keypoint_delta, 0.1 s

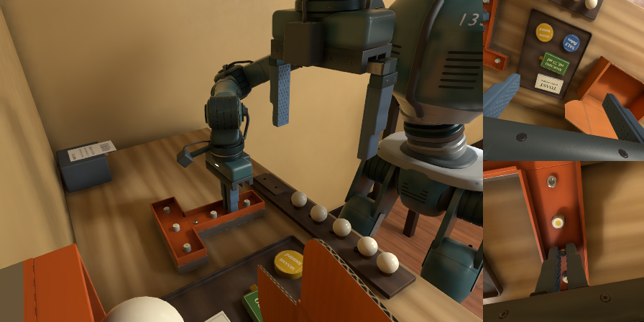R -40 413 566, 0 100 0, -54 0 84, 9. L 81 144 336, 0 100 0, 63 0 -78, 110. Base. Camera 452, -2 48 88, 100 4 0

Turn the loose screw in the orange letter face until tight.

R500501500486500504514500496 L500500500 B500500500
